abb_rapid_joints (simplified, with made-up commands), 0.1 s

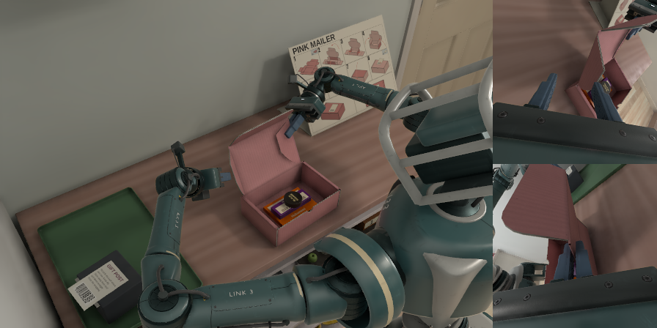R joints 81 22 -79 43 -34 87 -60, 571 -57 165, -28 88 -39, 88 8 -46, 5. L joints 92 69 -91 103 -58 45 -13, 519 214 175, 38 -70 -61, -65 -67 37, 56. Torso joints 373. Base. Camera -245 635 1021, 61 -41 -68, -56 -83 0
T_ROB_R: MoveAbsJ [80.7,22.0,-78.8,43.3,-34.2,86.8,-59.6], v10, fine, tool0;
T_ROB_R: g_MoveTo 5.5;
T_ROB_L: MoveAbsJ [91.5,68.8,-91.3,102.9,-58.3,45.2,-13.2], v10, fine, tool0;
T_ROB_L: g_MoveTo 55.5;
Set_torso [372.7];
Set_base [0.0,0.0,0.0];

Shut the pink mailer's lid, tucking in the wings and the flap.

T_ROB_R: MoveAbsJ [81.3,22.5,-79.0,44.4,-34.6,86.1,-58.7], v50, fine, tool0;
T_ROB_R: g_MoveTo 0.0;
T_ROB_L: MoveAbsJ [85.5,62.1,-86.1,86.9,-43.0,57.2,-35.3], v800, fine, tool0;
T_ROB_L: g_MoveTo 61.8;
Set_torso [369.3];
Set_base [-0.1,0.1,0.0];
